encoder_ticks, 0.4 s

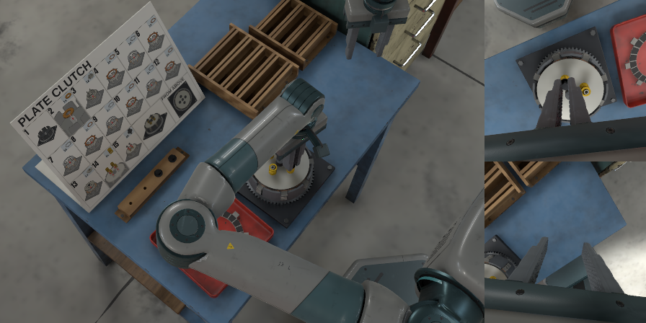R joints 125 51 -114 117 -70 84 -75, 514 -275 978, 0 0 -100, -70 -72 0, 60. L joints 97 21 -91 115 -83 88 -99, 490 25 894, 0 0 -100, 22 98 0, 11. Torso joints 592. Camera 191 574 2140, 28 -34 -90, -77 -63 0
3466,2625,751,3382,1256,3002,1197,60,3157,2290,1010,3360,1103,3053,924,11,592

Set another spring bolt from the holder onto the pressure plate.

3467,2625,751,3381,1258,3004,1196,60,3141,2290,1030,3361,1094,3074,306,8,590
